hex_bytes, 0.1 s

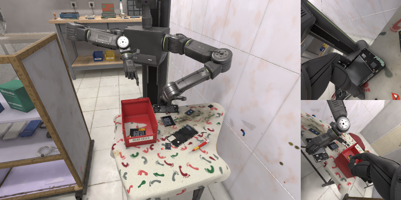R -98 380 759, -3 100 2, 38 3 -92, 0, tips 28 65 80, 24 92 102, 4 34 54, -8 31 49, -18 32 46. L 98 555 731, -11 99 -3, 2 -3 -100, 81, tips 13 9 104, 18 -87 105, 3 -88 105, -10 -88 102, -23 -84 88. Camera 1127, 0 56 83, 100 0 0

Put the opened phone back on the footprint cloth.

800800800800800800FFF80080080080080080080080080080080080080080080080080080080080080019C8007E680080081A80080081A80080081A80080080D80D
